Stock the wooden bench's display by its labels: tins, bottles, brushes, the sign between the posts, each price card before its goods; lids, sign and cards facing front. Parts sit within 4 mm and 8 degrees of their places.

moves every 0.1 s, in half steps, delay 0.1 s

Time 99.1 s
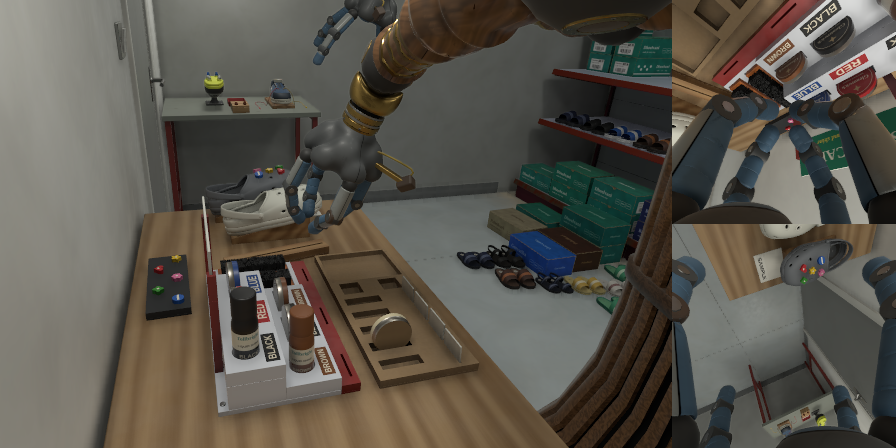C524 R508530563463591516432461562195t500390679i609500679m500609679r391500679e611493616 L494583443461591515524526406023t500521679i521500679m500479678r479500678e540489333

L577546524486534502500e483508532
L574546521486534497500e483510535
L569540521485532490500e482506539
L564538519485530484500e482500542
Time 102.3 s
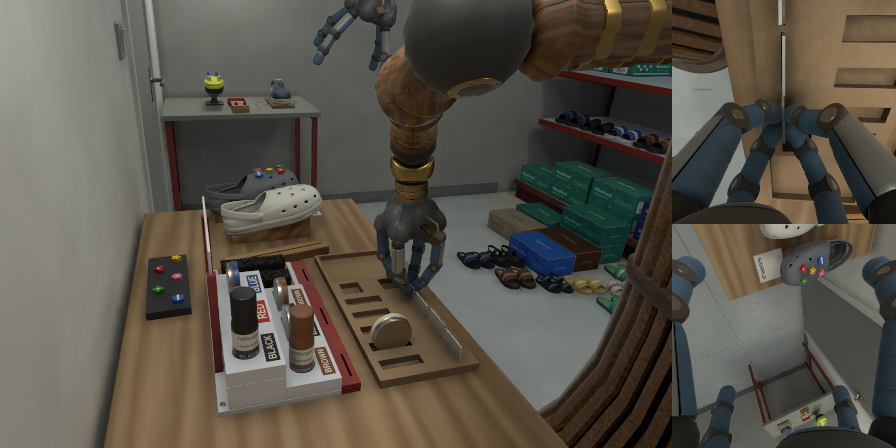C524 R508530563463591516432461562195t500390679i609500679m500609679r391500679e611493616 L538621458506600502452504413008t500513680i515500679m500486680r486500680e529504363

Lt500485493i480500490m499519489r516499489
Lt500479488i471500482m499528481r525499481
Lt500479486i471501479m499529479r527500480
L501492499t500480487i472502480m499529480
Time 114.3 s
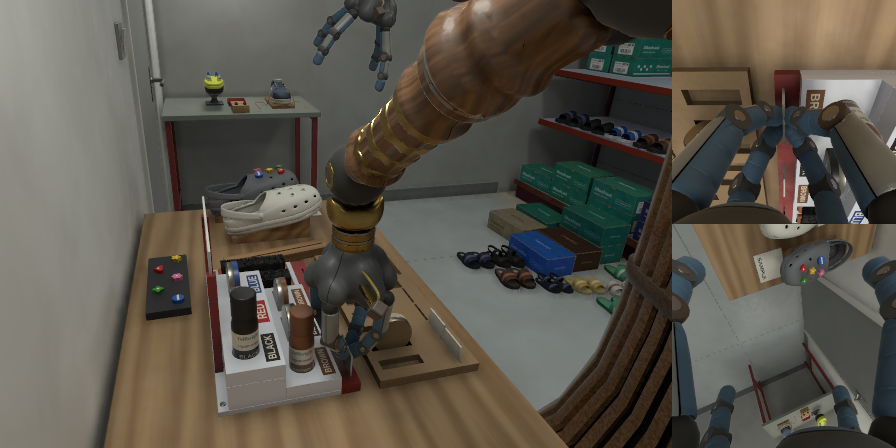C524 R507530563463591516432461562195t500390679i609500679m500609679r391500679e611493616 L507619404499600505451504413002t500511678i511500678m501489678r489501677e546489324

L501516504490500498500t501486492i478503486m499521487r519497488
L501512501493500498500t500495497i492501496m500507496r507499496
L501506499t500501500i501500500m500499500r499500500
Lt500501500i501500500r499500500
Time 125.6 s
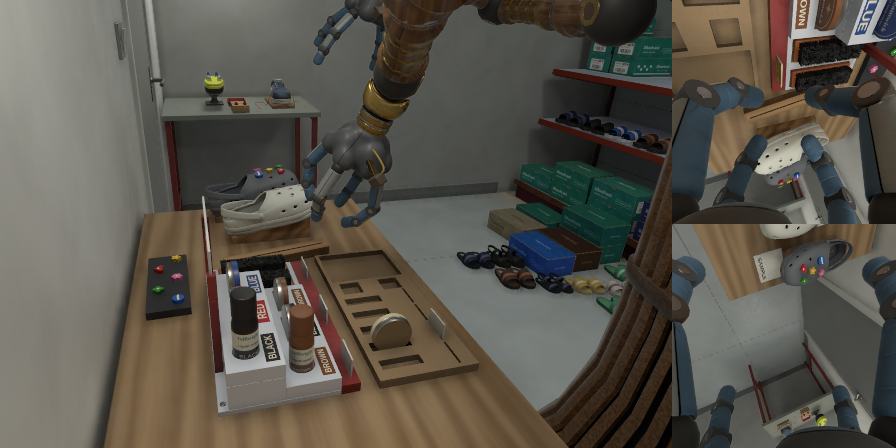C524 R508529563463591516432461562195t500390679i609500679m500609679r391500679e611493616 L499587468462590521451500413068t500544679i543500679m500457679r457500679e531480358

L501500499500500500500
hold
L503498497
hold
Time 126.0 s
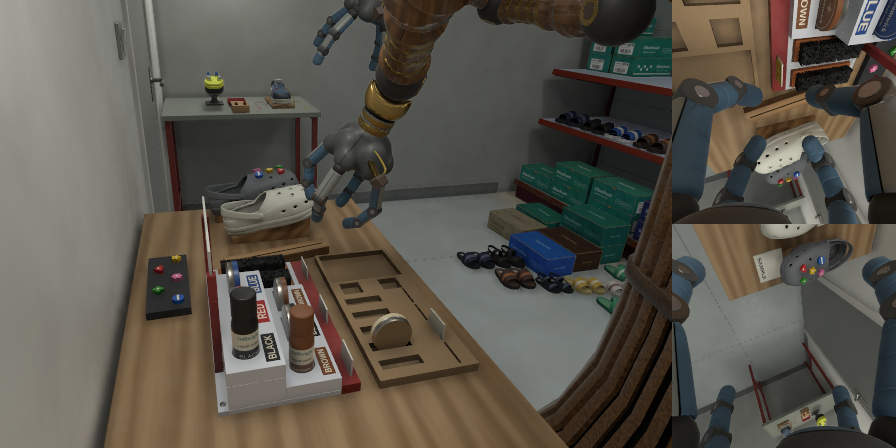C524 R507530563463591516432461562195t500390679i609500679m500609679r391500679e611493616 L499587468462590521451500413069t500545679i544500679m500456679r456500679e531480358

hold
hold
hold
hold
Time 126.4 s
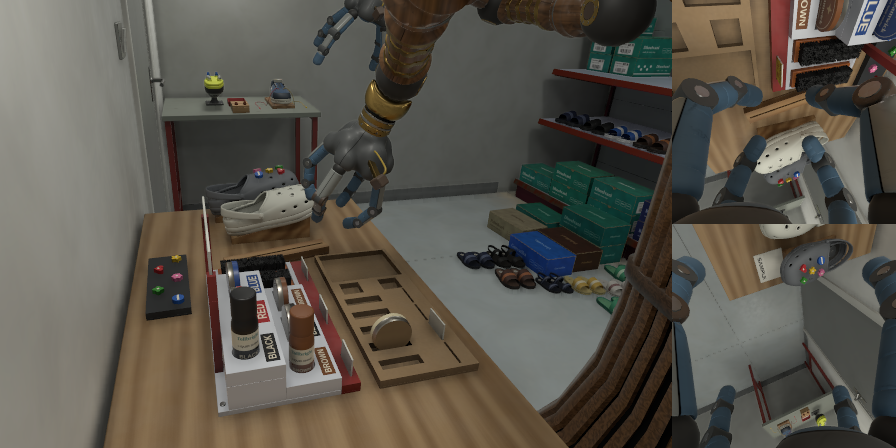C524 R507530563463591516432461562195t500390679i609500679m500609679r391500679e611493616 L499587468462590521450500413069t500545679i544500679m500456679r456500679e531480358

hold
hold
hold
hold
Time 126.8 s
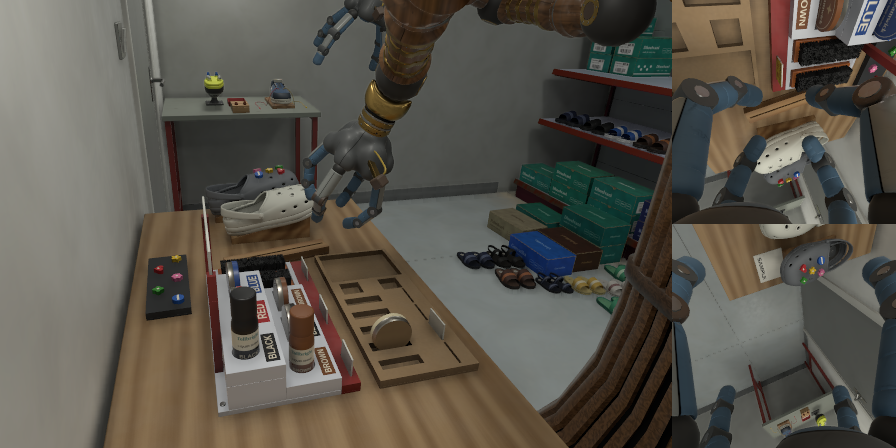C524 R507530563463591516432461562195t500390679i609500679m500609679r391500679e611493616 L499587468462590521450500413069t500545679i544500679m500456679r456500679e531480358

done
